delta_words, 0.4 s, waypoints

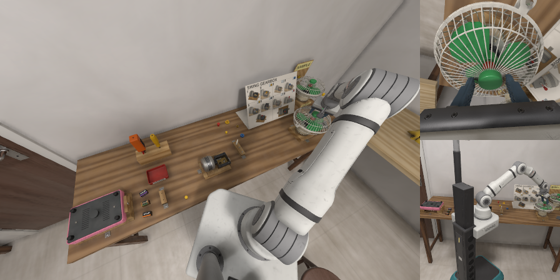R 636 598 600, 26 90 34, -80 0 60, 56. Base. Head 17 56. Camera 795, 0 82 57, 100 0 0

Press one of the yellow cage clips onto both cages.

R left 32 up 29 near 22 tipnear 1 ccw 3 tipright 1 close 22 B500500500
